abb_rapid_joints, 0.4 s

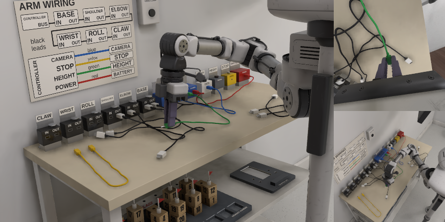R joints 36 97 -70 127 105 -94 19, 562 199 72, 3 12 -99, -97 25 0, 13. Torso joints 437. Base. Camera -255 920 460, 72 -63 -31, -67 -74 -6
MoveAbsJ [35.9,97.0,-70.2,127.3,105.4,-94.2,18.7], vmax, fine, tool0;
g_MoveTo 12.9;
Set_torso [437.4];
Set_base [0.0,0.0,0.0];

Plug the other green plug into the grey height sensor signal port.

MoveAbsJ [47.0,98.3,-64.4,125.2,110.1,-98.5,17.7], vmax, fine, tool0;
g_MoveTo 0.0;
Set_torso [436.1];
Set_base [-0.1,0.0,0.0];
